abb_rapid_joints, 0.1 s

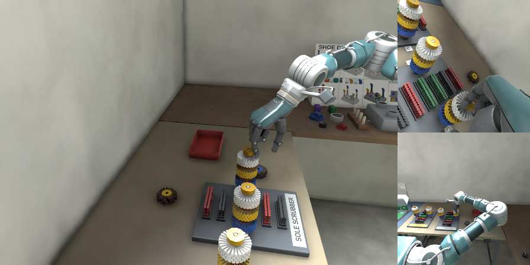R joints 125 57 -120 107 92 -51 26, 558 -176 162, -1 -1 -100, 91 42 -1, 23, tips 15 17 124, 16 69 125, 6 43 74, -10 40 66, -22 39 59. Torso joints 593. Base. Camera 650 488 538, 12 -88 -45, -99 -13 1
MoveAbsJ [124.5,57.2,-119.8,107.3,92.0,-51.2,25.5], vmax, fine, tool0;
g_MoveTo 23.5;
Set_thumb [15.4,17.4,124.2];
Set_index [16.0,68.6,124.6];
Set_middle [6.0,43.2,74.2];
Set_ring [-9.7,40.1,66.0];
Set_little [-21.6,39.3,59.5];
Set_torso [593.2];
Set_base [0.0,0.0,0.0];

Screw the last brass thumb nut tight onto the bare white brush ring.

MoveAbsJ [123.1,55.1,-119.0,104.4,93.0,-50.6,24.4], vmax, fine, tool0;
g_MoveTo 27.8;
Set_thumb [15.4,17.3,124.2];
Set_index [15.5,77.4,125.7];
Set_middle [5.9,43.4,74.2];
Set_ring [-9.7,40.1,66.1];
Set_little [-21.1,39.5,58.7];
Set_base [0.0,0.1,0.0];
